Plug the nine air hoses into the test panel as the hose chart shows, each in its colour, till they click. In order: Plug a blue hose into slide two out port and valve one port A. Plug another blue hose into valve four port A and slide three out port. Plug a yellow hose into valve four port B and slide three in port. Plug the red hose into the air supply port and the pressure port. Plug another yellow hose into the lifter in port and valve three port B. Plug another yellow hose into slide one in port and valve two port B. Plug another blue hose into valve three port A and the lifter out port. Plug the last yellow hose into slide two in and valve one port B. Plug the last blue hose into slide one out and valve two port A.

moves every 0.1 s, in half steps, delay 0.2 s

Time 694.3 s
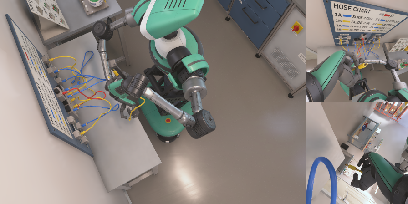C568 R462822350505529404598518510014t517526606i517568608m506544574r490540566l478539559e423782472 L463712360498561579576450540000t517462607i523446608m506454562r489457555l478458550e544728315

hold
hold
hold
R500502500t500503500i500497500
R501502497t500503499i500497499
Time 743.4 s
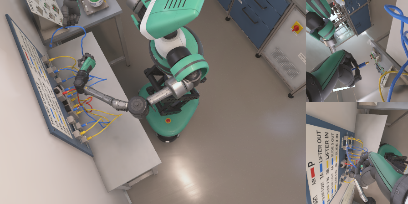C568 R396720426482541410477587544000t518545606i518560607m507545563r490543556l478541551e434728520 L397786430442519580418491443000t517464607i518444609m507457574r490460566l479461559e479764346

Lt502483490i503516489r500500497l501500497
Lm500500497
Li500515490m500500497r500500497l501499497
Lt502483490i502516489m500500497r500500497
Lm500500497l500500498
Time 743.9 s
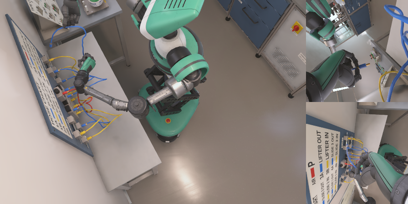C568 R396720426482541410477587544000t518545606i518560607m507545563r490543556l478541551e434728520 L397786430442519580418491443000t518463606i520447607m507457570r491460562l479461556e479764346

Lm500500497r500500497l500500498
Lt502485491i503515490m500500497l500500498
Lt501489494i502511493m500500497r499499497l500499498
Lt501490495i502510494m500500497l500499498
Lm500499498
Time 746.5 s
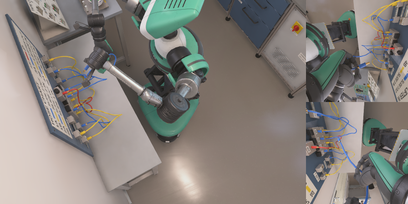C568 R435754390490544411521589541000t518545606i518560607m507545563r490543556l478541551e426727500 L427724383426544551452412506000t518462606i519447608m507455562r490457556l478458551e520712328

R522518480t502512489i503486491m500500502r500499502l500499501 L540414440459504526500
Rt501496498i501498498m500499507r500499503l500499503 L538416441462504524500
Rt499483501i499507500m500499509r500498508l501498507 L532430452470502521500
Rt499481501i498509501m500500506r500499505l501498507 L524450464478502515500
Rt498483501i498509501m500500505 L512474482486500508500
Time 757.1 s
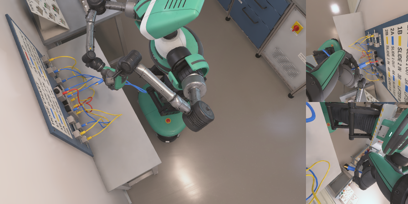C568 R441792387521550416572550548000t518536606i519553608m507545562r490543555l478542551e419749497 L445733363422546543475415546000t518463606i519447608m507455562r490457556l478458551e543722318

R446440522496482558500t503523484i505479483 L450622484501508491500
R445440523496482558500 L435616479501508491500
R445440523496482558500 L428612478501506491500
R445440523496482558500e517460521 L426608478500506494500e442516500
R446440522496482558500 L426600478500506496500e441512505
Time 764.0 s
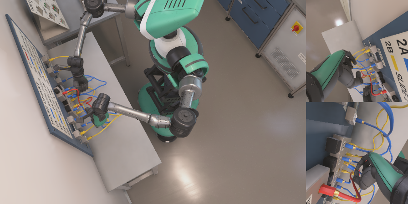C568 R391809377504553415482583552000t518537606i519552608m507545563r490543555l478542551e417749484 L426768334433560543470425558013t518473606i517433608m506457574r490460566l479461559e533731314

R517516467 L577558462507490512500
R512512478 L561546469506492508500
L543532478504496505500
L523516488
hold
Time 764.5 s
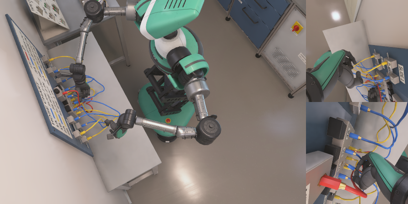C568 R393812371503554416481583552000t518537606i519552608m507545563r490543555l478542551e417750478 L443780325425551542473418551014t518473606i517432608m506457574r490460566l479461559e556745312

L499502498500500500500
hold
L499500498
hold
hold
R498492496
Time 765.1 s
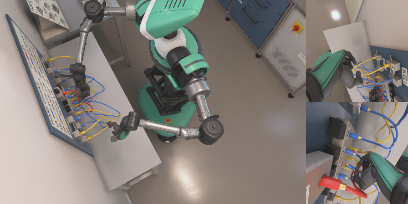C568 R393812371503554416481583552000t518537606i519552608m507545563r490543555l478542551e417750478 L444781324425551542473418551014t518473606i517432608m506457574r490460566l479461559e557746312

R497486497
R496486495
hold
hold
hold
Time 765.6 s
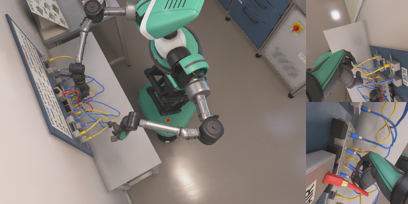C568 R393810371504553416482583552000t518537606i519552608m507545563r490543555l478542551e417750478 L444780324425551542473418551014t518473606i517432608m506457574r490460566l479461559e557746312

hold
R494494500
R489490500
R488490498
hold
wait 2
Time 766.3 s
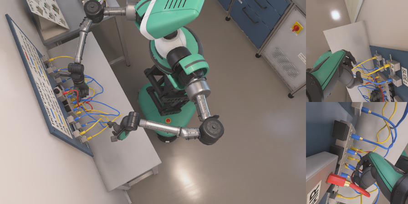C568 R392810370504553415482584552000t518537606i519552608m507545563r490543555l478542551e417750477 L444780324425551542473418551014t518473606i517432608m506457574r490460566l479461559e557746312

R491496499
R488496498
R487496499
R488494498
R488494498
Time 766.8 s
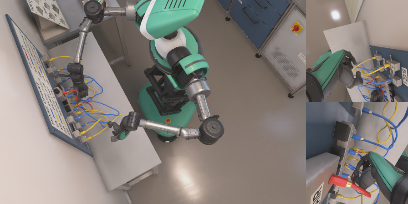C568 R391810370504553415482584552000t518537606i519552609m507545563r490543555l478542551e417750477 L444780324425551542473418551014t518473606i517432608m506457574r490460566l479461559e557746312

hold
hold
hold
R488496503
R483496507
R480496508
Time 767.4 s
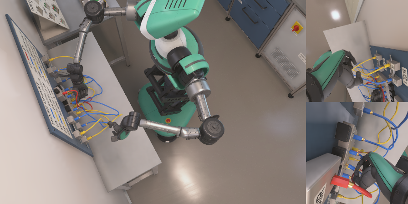C568 R391810370504553415482584552000t518537606i519552609m507545563r490543555l478542551e417750477 L445780324425551542473418551014t518473606i517432608m506457574r490460566l479461559e557746312

R480496508
R481496506
hold
hold
hold
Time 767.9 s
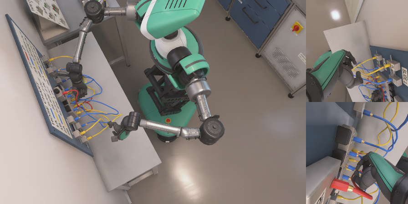C568 R390810371504553415482584552000t518537607i519553609m507545563r490543555l478542551e417750478 L445780324424551542473418551014t518473606i517432608m506457574r490460566l479461559e557746312

R480496504
R476496505
R472496505
R473496503
R473496503
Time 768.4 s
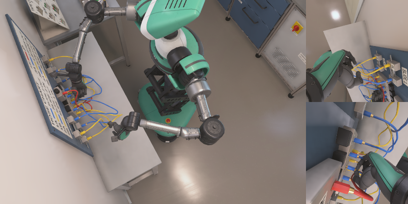C568 R388810372504553415482584552000t517537607i519553609m507545563r490543555l478542551e417751478 L445780324424550542473418551014t518473606i517432608m506457574r490460566l479461559e557746312

hold
hold
hold
hold
R473494498
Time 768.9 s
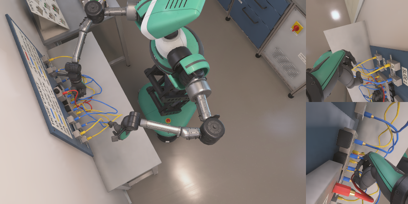C568 R388810372504553415482584552000t517537607i519553609m507545563r490543555l478542551e417751478 L445780325424550542474418551014t518473606i517432608m506457574r490460566l479461559e557746312

R467494494
R463494494
R463494494
R465494493
hold
R469494498
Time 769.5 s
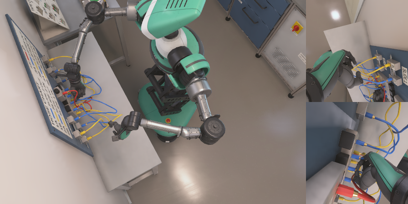C568 R387810371504553415482584552000t516537607i519553609m507545563r490543555l478542551e417751476 L445780325424550542474418551014t518473606i517432608m506457574r490460566l479461559e557746312

hold
hold
R477494501
R484496502
R489496505
R492496506
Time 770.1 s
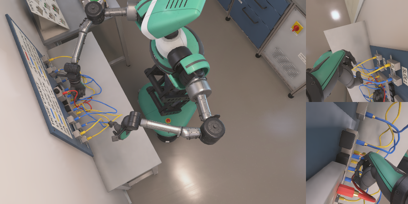C568 R387810371503553415482584552000t517537607i519553609m507545563r490543555l478542551e417751477 L445780324424551542473418551014t518473606i517432608m506457574r490460566l479461559e557746312

R492496506
R492496506
hold
hold
R498500501500500500500
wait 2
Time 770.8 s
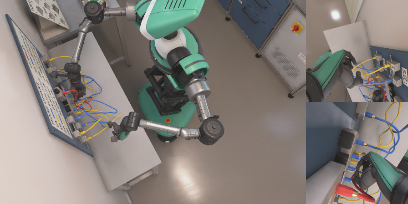C568 R387810371503553415482584552000t517537607i519553609m507545563r490543555l478542551e417751477 L444780324425551542473418551014t518473606i517432608m506457574r490460566l479461559e557746312

hold
R500500500500500500500
hold
hold
hold
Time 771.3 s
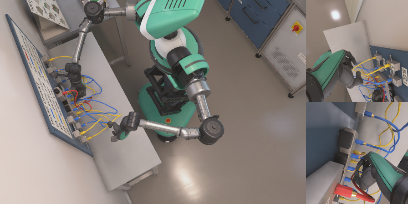C568 R387811371502552415483584551000t517537607i519552609m507545563r490543555l478542551e417751478 L444781324425551542473418551014t518473606i517432608m506457574r490460566l479461559e557746312

hold
R500500500500500500500
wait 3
Rt504522485i505479483r500500501
Rt503513491i503489490m500500502r500499502l500500502
Rt501499498i500505497m500499507r500498506l501497505
Rt501492500i499513499m500499510r500498509l501498506
Rt500490501i498513500l500499504
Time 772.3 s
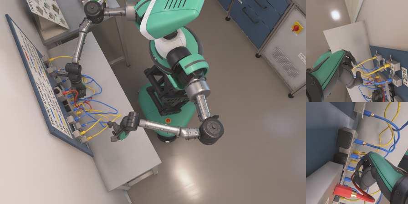C568 R388811371502552415484584551000t517537606i519554608m507545565r490542558l478541553e417751478 L444781324425551542473418551014t518473606i517432608m506457574r490460566l479461559e557746312

Rt500490502i499511501m499500505r500499505l500500502
Rt500493501i499507500r500500502l500500502
Rr500500501
R496498502500498500500
R496494506501496502500i500501500l501500501
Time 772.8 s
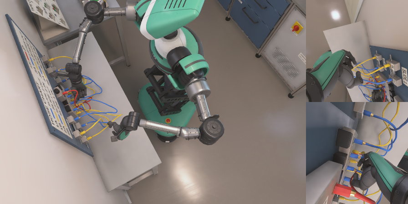C568 R388811371502552415484584551016t517526607i517569607m506544574r490540566l478539558e417751477 L444781324425551542473418551014t518473606i517432608m506457574r490460566l479461559e557746312

R498492510503496501500i500499500
R505492511t501500499
R516492513500498500500i500498500
R526494515t501501500i500498501
R534494519i500497500
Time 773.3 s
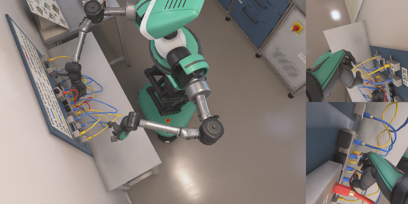C568 R389810373503554416482583552015t517526606i517569607m506544574r490540566l479539559e417750480 L444781324425551542473418551014t518473606i517432608m506457574r490460566l479461559e557746312

R536494524
R536494524
R534494525t500501500i500499500
R525494520
R513496512
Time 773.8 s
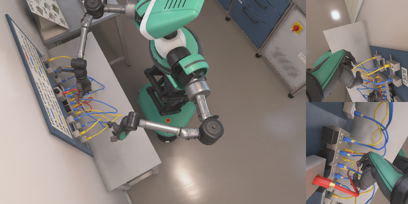C568 R397809378503553415482584552013t518527607i517566608m506544574r490540566l479539559e417749487 L444780324425551542473418551014t518473606i517432608m506457574r490460566l479461559e557746312

hold
hold
hold
R521478513 L523488508
R539454527 L545476516
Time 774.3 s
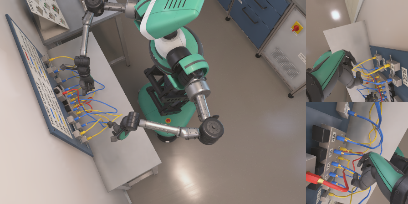C568 R399808380504553415482584552012t518528606i517566608m506544574r490540566l479539559e418748488 L444781324425551542473418551014t518473606i517432608m506457574r490460566l479461559e557746312

R549436545498500501500 L563468522
R549434556 L566468523
R544436570e522474575 L564470523
R539436584 L559470523
R537436595 L554474521
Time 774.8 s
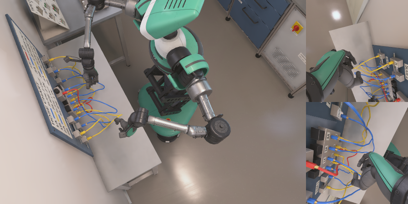C568 R409796389503553415482584551012t518528606i517566608m506544574r490540566l479539559e421743502 L456775328424550541473418551014t518473606i517432608m506457574r490460566l479461559e568751315

R537434601 L545476516
R537434601 L528486510
R535438596
R530450578
R521464556
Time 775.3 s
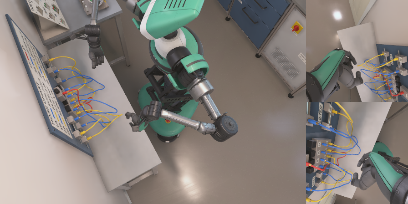C568 R418780413503552415482584551012t518528606i517566608m506544574r490540566l479539559e433743525 L467769332424551541473418551014t518473606i517432608m506457574r490460566l479461559e575755317

R510480530
hold
hold
hold
hold
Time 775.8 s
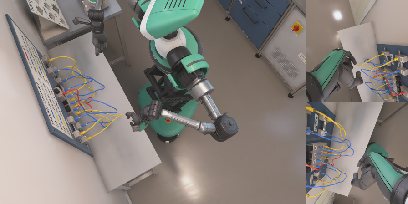C568 R422773423504552415482584551012t518528606i517566608m506544574r490540566l479539559e438745531 L467769332424551542473418551014t518473606i517432608m506457574r490460566l479461559e574755317

hold
hold
hold
hold
hold
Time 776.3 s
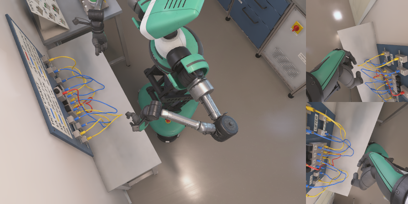C568 R422773423504552415482584551012t518528606i517566608m506544574r490540566l479539559e438745531 L467769332424551542473418551014t518473606i517432608m506457574r490460566l479461559e574755317

hold
hold
hold
hold
hold
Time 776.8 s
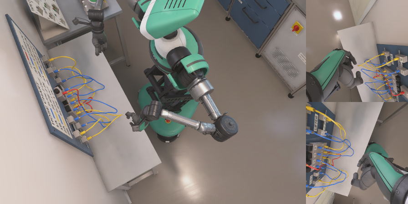C568 R422773423504553415482584551012t518528606i517566608m506544574r490540566l479539559e438745531 L467769332425551542473418551014t518473606i517432608m506457574r490460566l479461559e574755317

done
